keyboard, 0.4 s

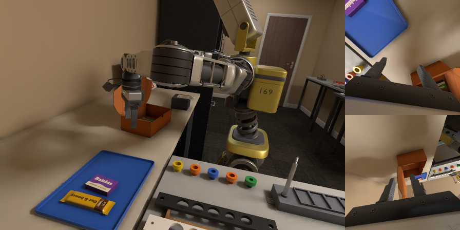R -44 220 1194, -27 71 -65, 92 0 -38, 39. L -132 292 701, 0 100 1, -42 -1 91, 83. Base. Camera 1277, 3 34 94, 100 -9 0

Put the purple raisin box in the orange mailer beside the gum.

L> a16 r3 s114 q19 z7
